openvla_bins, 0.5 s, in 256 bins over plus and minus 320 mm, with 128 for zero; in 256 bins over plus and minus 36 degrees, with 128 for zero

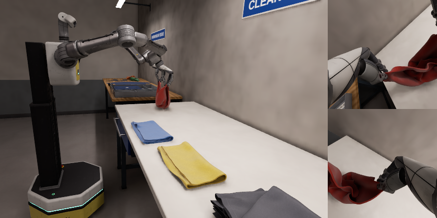R 24 -192 1510, -4 97 25, 99 -1 17, 1, tips 16 38 135, 24 54 135, 7 57 137, -11 52 132. L -34 -249 1725, -3 97 25, -99 1 -16, 0, tips 17 -40 134, 25 -56 136, 5 -53 136, -11 -51 131. Base. Camera 1227, 3 -97 -24

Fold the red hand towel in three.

132 118 111 130 141 126 0 128 128 128 128 128 128 128 128 128 128 128 128 125 115 123 131 135 123 0 128 128 128 128 128 128 128 128 128 128 128 128 128 128 128
